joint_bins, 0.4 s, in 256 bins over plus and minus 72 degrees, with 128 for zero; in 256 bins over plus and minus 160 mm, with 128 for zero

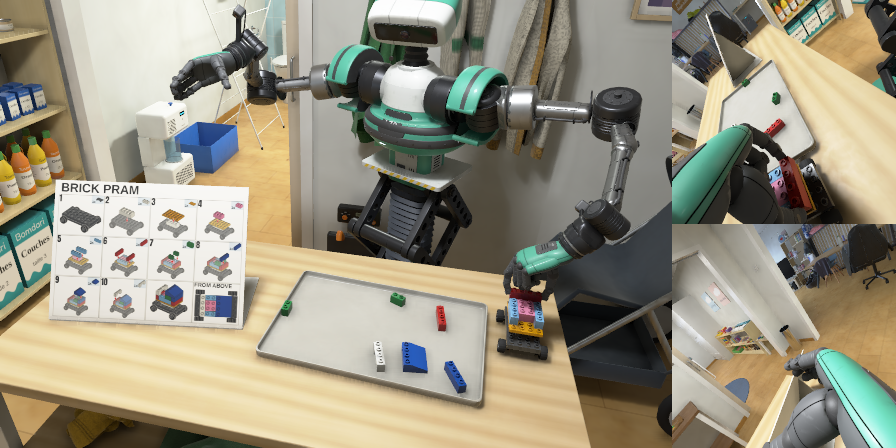R joints 64 62 -33 121 -135 66 -60, 569 -209 436, 65 68 -34, 71 -70 -3, 96, tips 15 -12 123, 21 106 124, 4 106 125, -13 107 122, -28 104 102. L joints 65 109 -83 95 138 -64 -92, 306 512 93, 1 -1 -100, -49 87 -1, 39, tips 14 -9 124, 16 -81 125, 7 -45 63, -10 -43 56, -22 -42 51. Torso joints 296. Camera 1230 801 732, -65 -58 -48, -67 74 2

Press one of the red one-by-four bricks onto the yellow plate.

128 128 128 128 128 128 128 255 128 128 128 128 128 128 128 128 128 128 128 128 128 128 128 127 125 127 125 129 128 129 64 129 128 128 128 128 128 128 128 128 128 128 128 128 128 128 128
